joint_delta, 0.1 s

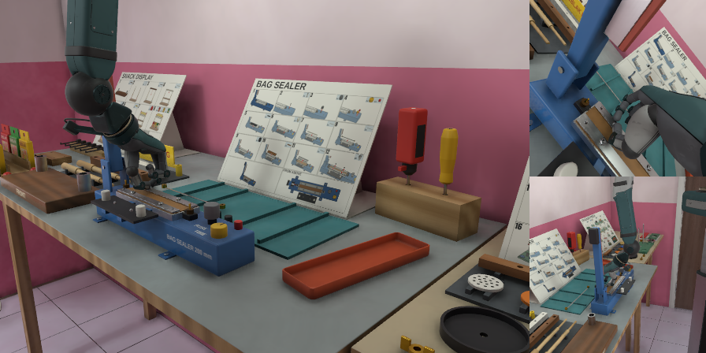R joints 41 82 107 -49 -4, 401 -280 870, 0 -6 -100, 79 -61 4, 0, tips 15 37 106, 22 55 108, 6 44 70. Torso joints 936. Base. Camera -499 -458 1138, 96 -5 -26, -6 -100 -1

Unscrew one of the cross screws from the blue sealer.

R500502498500500500t500509496i500491496m500500499 B500500500
